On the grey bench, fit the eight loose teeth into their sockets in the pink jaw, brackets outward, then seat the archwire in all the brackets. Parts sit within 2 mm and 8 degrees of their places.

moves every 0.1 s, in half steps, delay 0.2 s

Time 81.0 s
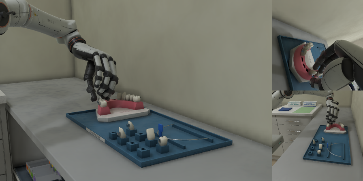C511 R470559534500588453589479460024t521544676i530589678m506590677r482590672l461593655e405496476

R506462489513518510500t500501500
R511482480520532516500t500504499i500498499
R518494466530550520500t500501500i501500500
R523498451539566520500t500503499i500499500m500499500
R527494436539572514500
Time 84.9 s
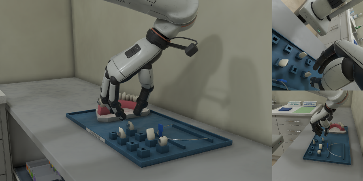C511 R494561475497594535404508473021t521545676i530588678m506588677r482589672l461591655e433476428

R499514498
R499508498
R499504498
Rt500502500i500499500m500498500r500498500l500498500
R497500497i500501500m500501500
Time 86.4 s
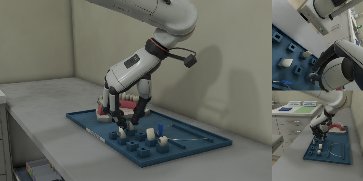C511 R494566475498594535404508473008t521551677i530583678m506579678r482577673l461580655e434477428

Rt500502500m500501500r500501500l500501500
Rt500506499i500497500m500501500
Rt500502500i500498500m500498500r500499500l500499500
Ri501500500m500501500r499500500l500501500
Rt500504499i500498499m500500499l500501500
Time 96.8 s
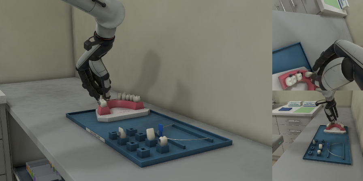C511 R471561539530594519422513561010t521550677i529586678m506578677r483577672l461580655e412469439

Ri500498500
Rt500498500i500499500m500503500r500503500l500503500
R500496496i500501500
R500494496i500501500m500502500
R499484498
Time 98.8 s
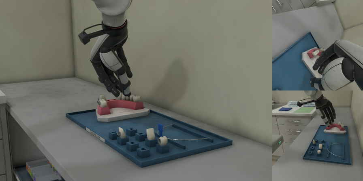C511 R491550492539591517446508584022t521545677i530588678m506588678r483589672l461592655e398458413

R545500390500522496500
R544500394500522496500
R537500413500518496500
R527506436499514498500
R517520463499510498500
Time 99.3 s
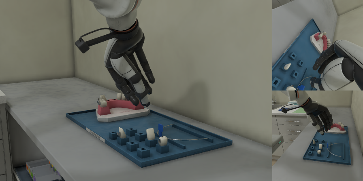C511 R503550462544589512464505593022t521545677i530588678m506588678r483589672l461592655e395458408

R507536482
R501536493497502499500
R500524500
R498512501
hold
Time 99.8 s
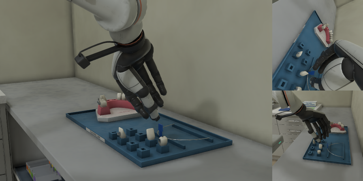C511 R507557455546588510470505595022t521545677i530588678m506588678r483589672l461592655e397458408

hold
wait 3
R498498501
hold
R500500500
R500500500
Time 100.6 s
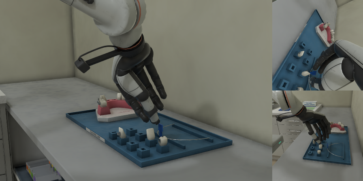C511 R507558455546588509470506595022t521545677i530588678m506588678r483589672l461592655e397458408

hold
R497502499
R497508499
R500514500
R500520500
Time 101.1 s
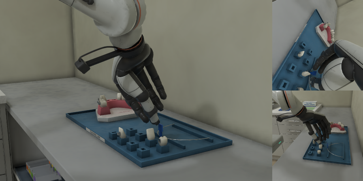C511 R506559455546588509470506595022t521545677i530588678m506588678r483589672l461592655e398458408

R499524498
R497524499
R497520499
R499514498
R499508498
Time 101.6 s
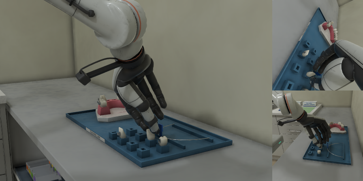C511 R507565455546588509470506595022t521545677i530588678m506588678r483589672l461592655e400458408

hold
R498500501t500502500i500499500r500498500l500498500
Rt500505499i500498500m500499500
R498500501t500504500i500496500m500496500r500497500l500497500
R498500501t500502500i500499500m500499500
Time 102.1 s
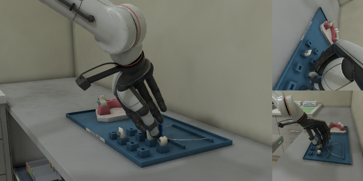C511 R507567455546588509469506595019t522547676i530587678m506588678r483587672l461590655e401459408

Rt500499501i500499500m500499500l500498500
R498498501t500503500i500495500m500495500r500496500l500495500
Rt500504500i500495500m500495500r500496500l500495500
Rt500505500i500494500m500495500r500495500l501494500
Rt500500499i500500499m500495500r500495500l501494500
Rt500500499m500495500r500495500l500494500
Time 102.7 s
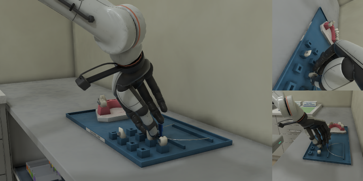C511 R506567456546588509470506595011t521550677i530583679m506582678r483582672l460583655e401459408

Rm500495500r500495500
Rt500502500i500499500m500500499l500499500
Rt501506499i500496499m500501499
hold
hold
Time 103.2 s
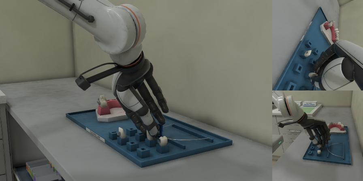C511 R506567456546588509470506595009t521549677i530583678m506576677r483575673l461577655e401459408

R500496500m500499500
R500490500
R499486498
R499482498
R497478499
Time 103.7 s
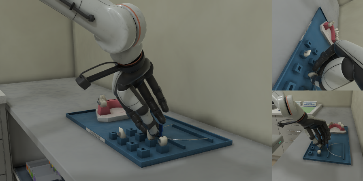C511 R506566456546588509470506595007t521551676i530583678m506576677r483575673l461577655e400458408

R497474499
R500472500
R500472500
R500474500
R499480498
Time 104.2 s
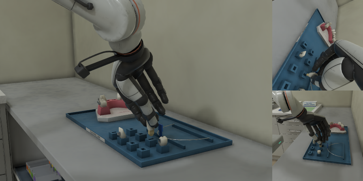C511 R506559456546588509470506595007t521551676i530583678m506576677r483575673l461577655e397458408

R497490499
hold
hold
hold
R498486505
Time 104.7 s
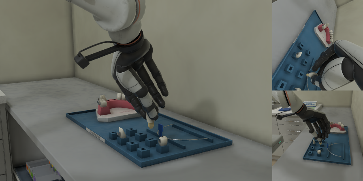C511 R506556456546588509470506595007t521551676i530583678m506576677r483575673l461577655e396458408

R495474513
R486464534500498500500
R477462558500494500500
R467472586500492500500
R459490604500492500500
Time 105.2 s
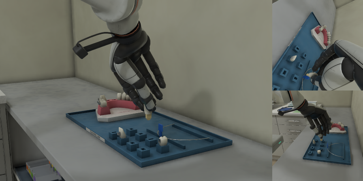C511 R504549463546588510468506594007t521551676i530583678m506576677r483575673l461577655e393457408

R456500612500492500500
R456500612502492499500
R456498612503492501500
R454498613503490501500
R453498615504490500500
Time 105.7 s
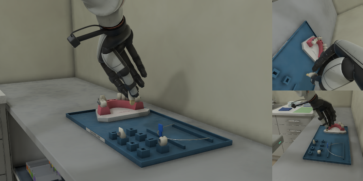C511 R494549490545589511462508592007t521551676i530583678m506576677r483575673l461577655e393457411

R455500615504490500500
R457498614504492500500
R457500614502492499500
R457500605502490499500
R461500597504490500500
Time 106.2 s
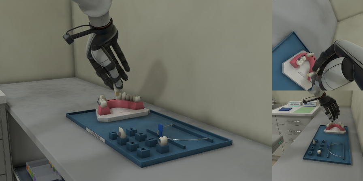C511 R482549522544589514455508589007t521551676i530583678m506576677r483575673l461577655e398459419

R471498575504492500500
R481500547
R490510522
R498520505
R501522497
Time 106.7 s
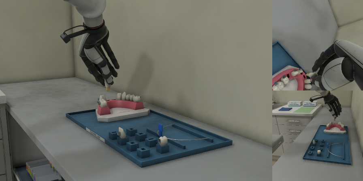C511 R474550543543589517450508587007t521551676i530583678m506576677r483575673l461577655e403462430

R501520497
hold
R498502496
hold
hold
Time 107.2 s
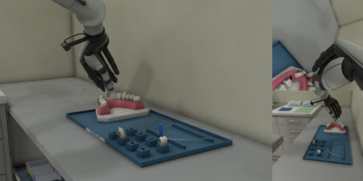C511 R475554543543589518450507586007t521551676i530583678m506576677r483575673l461577655e403463431

hold
hold
hold
R500496496
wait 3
R498500496
R498502496501498502500
R497506497
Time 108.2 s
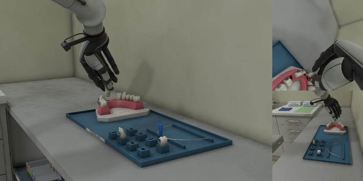C511 R475554543543589518450507586007t521551676i530583678m506576677r483575673l461577655e403463431

R498508496
R498508496498500501500
R499508498
R499510498
R498510496
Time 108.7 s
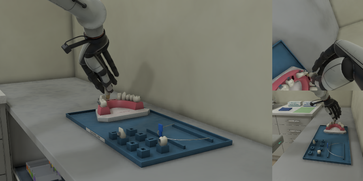C511 R474556543542589518449507586007t521551676i530583678m506576677r483575673l461577655e404463431

R498508496
R499508498
R499508498
R498508496
R498504496
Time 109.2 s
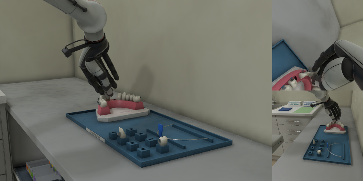C511 R474560543542589517449507586007t521551676i530583678m506576677r483575673l461577655e405464433

R501502497
hold
hold
hold
Rt501502499i500498499
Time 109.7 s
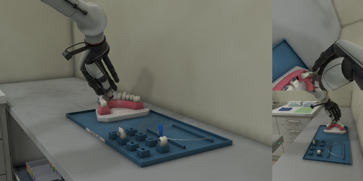C511 R474561543542589518449507586007t521551676i530583678m506576677r483575673l461577655e405464433

Rt500499500i500499500
Ri500501500m500501500r500501500l500501500
Rt500498500i500502500m500502500r500502500l500502500
Rt500498500i500503500m500503500r500503500l500503500
Rt500497500i500503500m500504500r500504500l500504500
Rt500497500i500503500m500508500r500509500l500508500
Ri500501500m500507501r500510500l500509500
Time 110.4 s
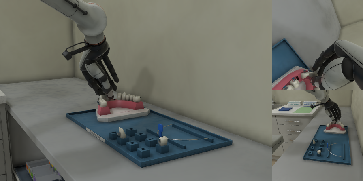C511 R474561543542589517449507586013t521548676i530586678m506579677r483578672l461581655e405464433

Rm500505501l500508500
hold
Rt501498500i500501500m500503500r500502500l500503500
R498496496
R498488496
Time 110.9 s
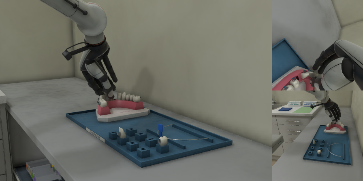C511 R474561543542589518449507586020t521546676i530587678m506587678r483588673l461591655e405464433

R499478498
R499462498t500496500i499504500m500504500r500504500l500504500
R500448496500502500500
R504452483500508500500i500503500
R512472467498518501500
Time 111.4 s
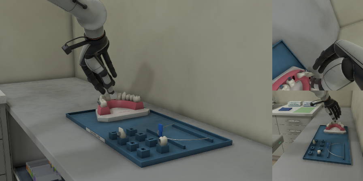C511 R474554543542589517450507586029t521541676i530592678m506592678r483592673l461595655e403463431

R522492443496532500500
R533496419496544500500
R539496401496550502500
R542496393498554501500
R545498390499556498500
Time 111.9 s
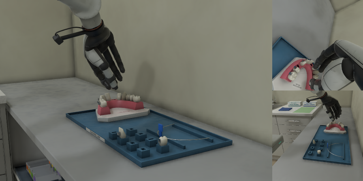C511 R481550525544590501480509598031t521540676i530592678m506593678r483593673l461596655e396459421

R545498390499556498500
R547498389500556496500
R547498389501556493500
R544498393502552490500
R543498395502550488500
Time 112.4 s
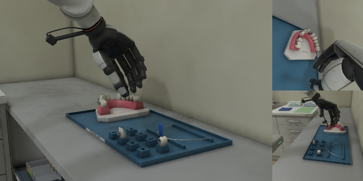C511 R494550494540590481533506594031t521540676i530592678m506593678r483593673l461596655e387457410

R540498400500550489500
R540498405499548487500
R539500408500546485500
R539500403499548483500
R538500406497548482500
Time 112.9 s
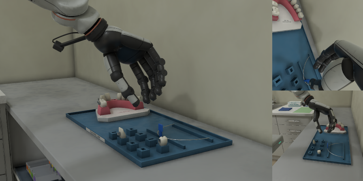C511 R504550469536587468569499573031t521540676i530592678m506593678r483593673l461596655e383457407

R536502411494548481500
R534504425494542481500
R522516449494528485500
R512534471494516492500
R503538488496508495500
